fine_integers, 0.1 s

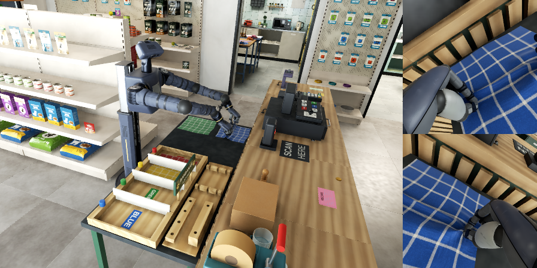R 652 19 16, 4 19 -98, 99 -17 0, 0, tips 16 47 123, 18 59 125, 7 45 63, -10 41 57, -22 41 52. L 681 183 17, -2 -18 -98, -98 17 -1, 0, tips 14 -35 124, 18 -43 123, 6 -45 63, -10 -43 56, -22 -42 51. Base. Camera 776 -1647 929, -16 86 -49, 97 22 5
65182,1913,1550,-23046,-19387,-2280,0,1650,4740,12321,1769,5908,12472,662,4472,6312,-972,4126,5705,-2166,4120,5151,68133,18283,1740,19295,-23019,1955,0,1364,-3469,12420,1824,-4279,12272,635,-4476,6301,-1047,-4330,5584,-2217,-4176,5107,0,0,0

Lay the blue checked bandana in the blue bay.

65200,1921,2130,-23046,-19396,-2284,32,1550,5340,12121,1669,5208,12272,664,4493,6230,-1058,4193,5663,-2159,4197,5070,68064,18247,2618,19297,-23034,1984,571,1464,-2469,12420,1524,-6579,12572,635,-4476,6901,-1047,-4030,6384,-2117,-4076,5507,-2,0,6
